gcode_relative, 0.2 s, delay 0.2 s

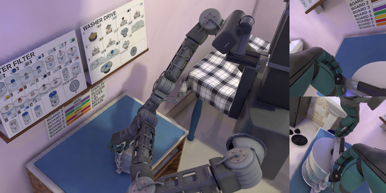R 468 -92 197, 0 0 -100, 52 86 0, 30, tips 15 24 125, 24 69 125, 6 69 126, -10 40 66. L 524 88 197, 0 1 -100, -87 -49 0, 30, tips 15 -25 125, 24 -69 125, 7 -69 125, -10 -40 66. Base. Camera 156 933 1390, 23 -69 -68, -93 -37 7

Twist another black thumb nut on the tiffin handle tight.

T1 G91 G1 X-0.2 Y0.1 Z-0.8 A0.0 B0.0 C-1.7 S6.9
T1 M100 (thumb) 0.1 1.2 0.0
T2 G91 G1 X0.1 Y1.0 Z0.0 A0.0 B0.0 C-1.8 S18.6
T2 M100 (middle) 0.0 0.9 0.1
